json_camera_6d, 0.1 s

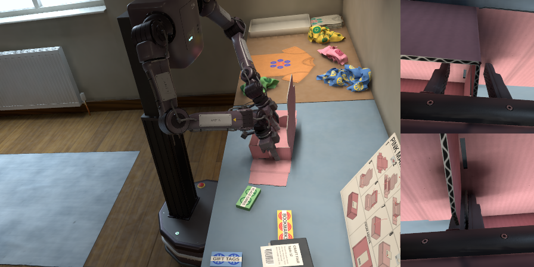R 323 99 1563, 48 77 41, 28 -58 77, 3. L 365 -44 1750, 59 73 33, 28 -58 77, 50. Base. Camera 1022, -16 -81 -56
{"right": {"position": [0.323, 0.099, 1.563], "rotation": [-0.830, 0.259, 0.493, 0.275, -0.580, 0.767], "gripper": 0.003}, "left": {"position": [0.365, -0.044, 1.750], "rotation": [-0.754, 0.363, 0.547, 0.278, -0.578, 0.767], "gripper": 0.050}, "base": [0.000, 0.000, 0.000]}

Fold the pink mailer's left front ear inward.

{"right": {"position": [0.322, 0.098, 1.560], "rotation": [-0.860, 0.208, 0.466, 0.275, -0.580, 0.767], "gripper": 0.000}, "left": {"position": [0.380, -0.038, 1.751], "rotation": [-0.756, 0.361, 0.546, 0.278, -0.578, 0.767], "gripper": 0.010}, "base": [0.000, 0.000, 0.000]}
